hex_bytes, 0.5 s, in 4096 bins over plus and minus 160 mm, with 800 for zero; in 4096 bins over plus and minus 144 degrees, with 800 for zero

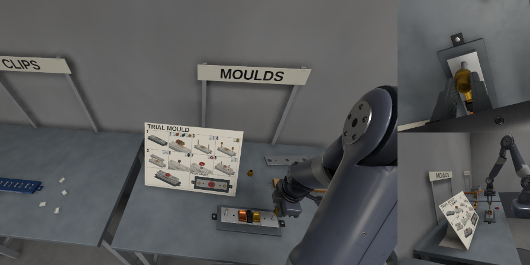R 293 680 299, -1 100 0, -10 0 -99, 20. Base. Camera 796, 0 69 72, 100 0 0

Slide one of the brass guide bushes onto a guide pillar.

7F580D89F800808800FFF800800800
